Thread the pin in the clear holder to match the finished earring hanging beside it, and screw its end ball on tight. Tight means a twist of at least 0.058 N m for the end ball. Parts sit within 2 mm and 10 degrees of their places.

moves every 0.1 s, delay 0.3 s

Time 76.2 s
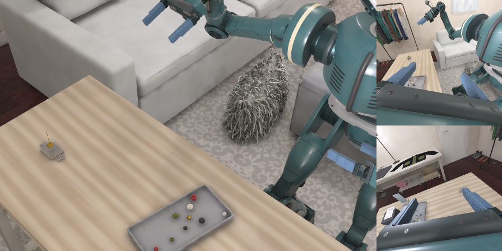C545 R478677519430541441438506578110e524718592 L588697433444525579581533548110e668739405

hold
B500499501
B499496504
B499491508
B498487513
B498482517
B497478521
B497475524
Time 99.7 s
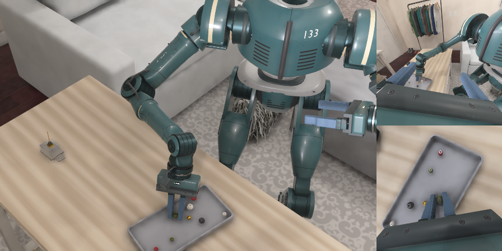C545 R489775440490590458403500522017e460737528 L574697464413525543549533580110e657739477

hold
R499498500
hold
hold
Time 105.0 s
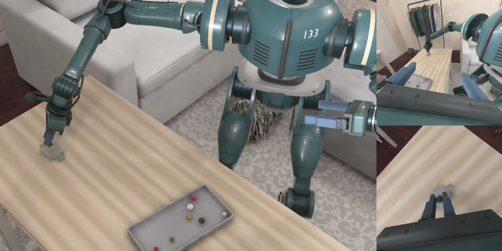C545 R389766503458590491478500598017e440696575 L574697464413525543549534580110e657739477

hold
hold
R500498500
R500490500
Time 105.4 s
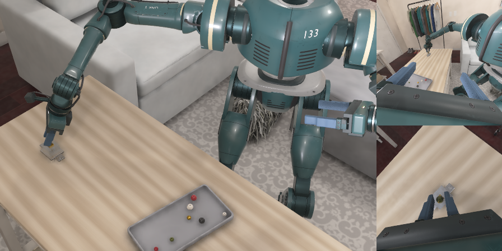C545 R389766503458590491478500598026e440696575 L574697464413525543549533580110e657739477

R500478499500500500490
R502463498
R507456496500500499500
R524467489500501498500
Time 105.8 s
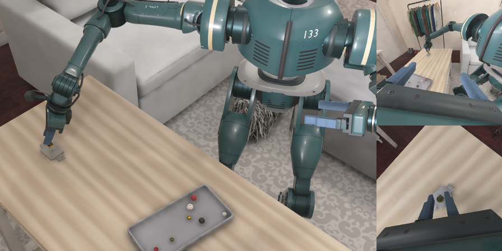C545 R389761503458590491478500598024e440694576 L574697464413525543549533580110e657739477

R542485481501502496500
R552499476501502495500
R553504475501503494500
R553505475501503494500
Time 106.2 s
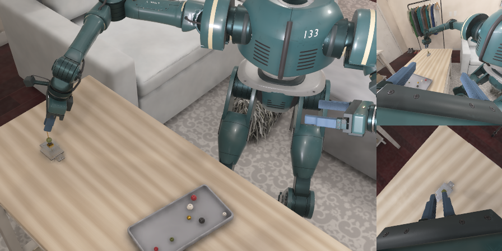C545 R398748499460591491479500598016e440693576 L574697464413525543549534580110e657739477

R553505475501503495500
R554505475501502495500
R554505475501502495500e505528466
R554505475501503495500
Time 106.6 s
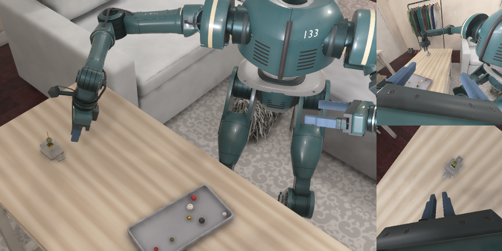C545 R421750489467594494483500599016e440708566 L574697464413525543549533580110e657739477

R553504475501503495500e508518462
R554505475501502494500e507508464
R554504476500502494500e507499463
R554504476500503495500e508497463
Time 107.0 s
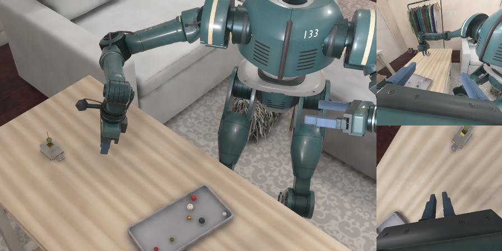C545 R443752479474596497487500599016e443719551 L574697464413525543549533580110e657739477

R554505475500503495500e509494462
R553505475500502494500e511492462
R553504476500502494500e513490463
R554504476500503494500e516489462
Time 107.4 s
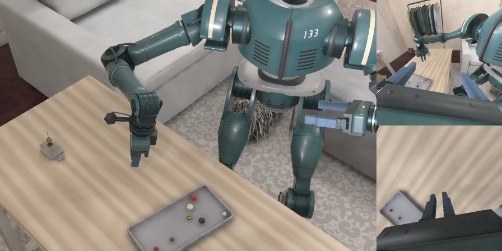C545 R466754469481598498491500600016e446718536 L574697464413525543549533580110e657739477

R554504476500503495500e521495461
R553505476500502495500e524497462
R554505476500502494500e527497463
R553507475500503494500
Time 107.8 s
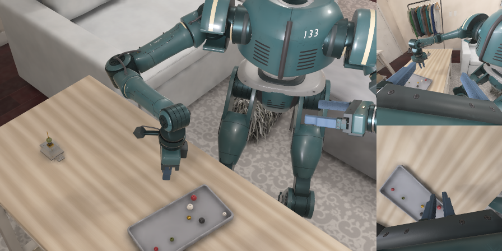C545 R488756459488599499495500600016e453714520 L574697464413525543549534580110e657739477

R550513477500503495500
R544524480500502495500
R535531485500502496500
R522530490
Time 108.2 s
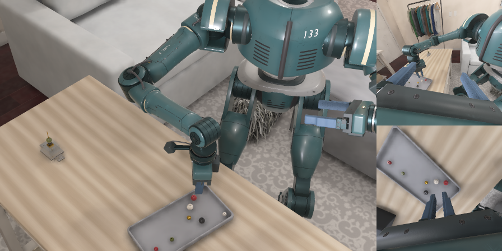C545 R510759449496600500499500600016e466715505 L574697464413525543549534580110e657739477

R512523495
R504512498499500499500
R501505500
hold
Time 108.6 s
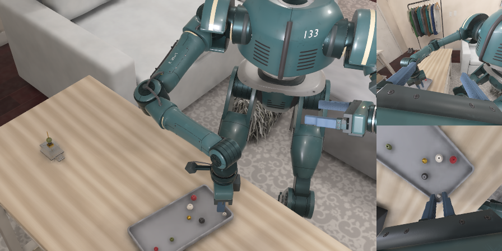C545 R521771444499600501501499600016e474721501 L574697464413525543549533580110e657739477

hold
R501504499
R501509499
R501511499
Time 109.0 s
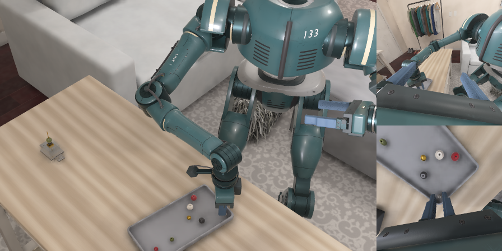C545 R521772444500600500501500600016e474722501 L574697464413525543549534580110e658739477

R500510500
R501508500
R500506500
hold
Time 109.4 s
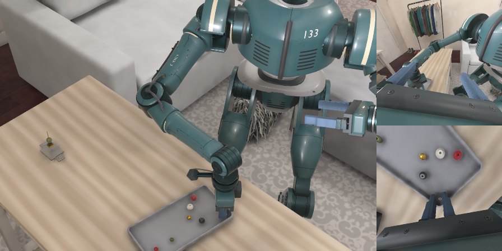C545 R521776443500600500501500600016e475723501 L574697464413525543549533580110e658739477

hold
R500500500500500500497
hold
hold
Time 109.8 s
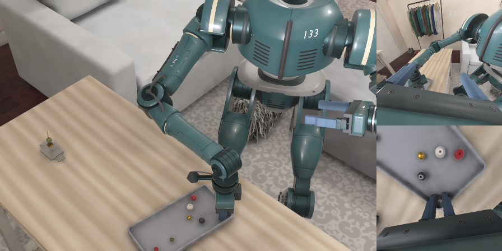C545 R521778443500600500501500600016e475724501 L574697464413525543549533580110e657739477

R500499500500500500497
hold
R500500500500500500497
hold
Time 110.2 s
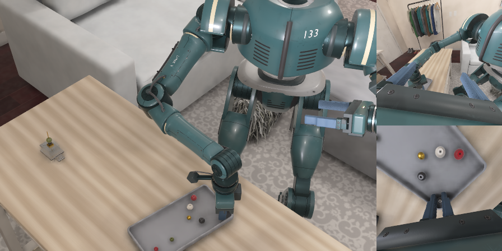C545 R521778443500600500501500600011e475724501 L574697464413525543549533580110e657739477

hold
R500499500
R500495500
R500489500
R500484500
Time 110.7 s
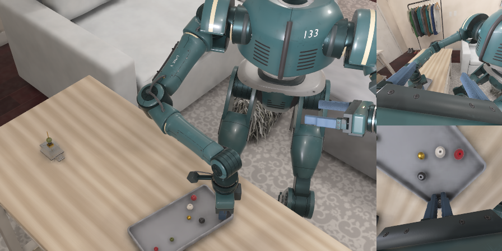C545 R521778443500600500501500600011e475724501 L574697464413525543549533580110e657739477

R500482500
R500488500
hold
R500500500
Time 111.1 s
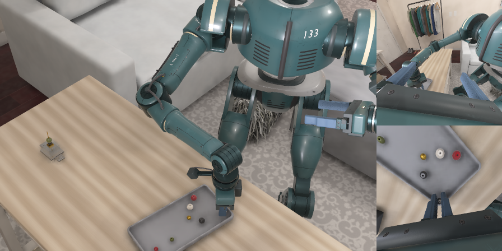C545 R521772443500600500501500600011e474721501 L574697464413525543549534580110e657739477

hold
R499499501
R493493503
R486486506500499500500
R476477511500498500500
R468470515500497500500
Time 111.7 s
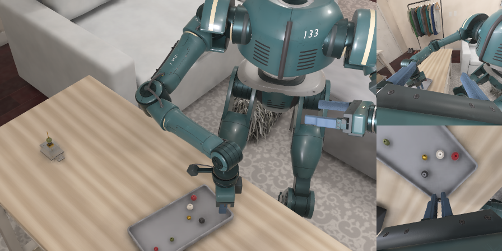C545 R521770444500600500501500600011e473720501 L574697464413525543549533580110e658739477

R460468518500496500500
R457471520500495500500
R454478522501495500500
R452484523501495500500
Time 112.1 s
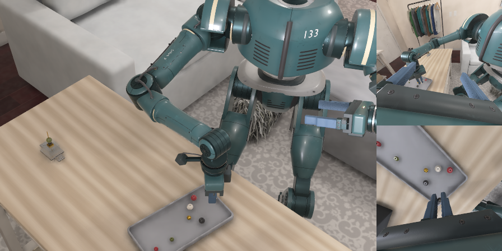C545 R510760449500600499498501600011e463715508 L574697464413525543549534580110e658739477

R450491524500495500500
R449496524500495500500
R449499524501495500500
R449499524501495500500
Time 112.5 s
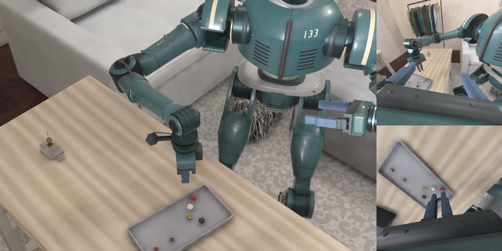C545 R491751458500600500490500600011e450711522 L574697464413524543549533580110e658739477

R449500525500495500500
R449500525500495500500
R449500524500495500500
R449500524500494501500
